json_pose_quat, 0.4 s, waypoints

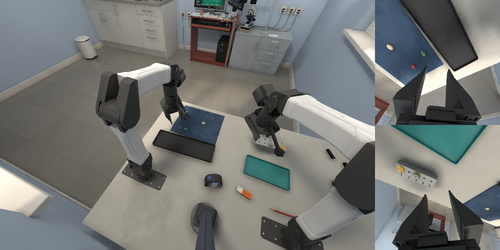R 369 -137 116, 34 -3 -94, -57 79 -23, 50. L 319 254 112, 3 1 -100, -71 71 -2, 47. Camera -89 29 641, 59 24 -77, 38 -93 0
{"right": {"position": [0.369, -0.137, 0.116], "rotation": [0.159, -0.317, 0.932, -0.069], "gripper": 0.050}, "left": {"position": [0.319, 0.254, 0.112], "rotation": [0.016, -0.382, 0.924, -0.002], "gripper": 0.047}}

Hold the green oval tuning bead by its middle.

{"right": {"position": [0.352, -0.049, 0.108], "rotation": [0.247, -0.480, 0.835, -0.107], "gripper": 0.042}, "left": {"position": [0.345, 0.238, 0.080], "rotation": [0.006, -0.573, 0.819, 0.002], "gripper": 0.038}}
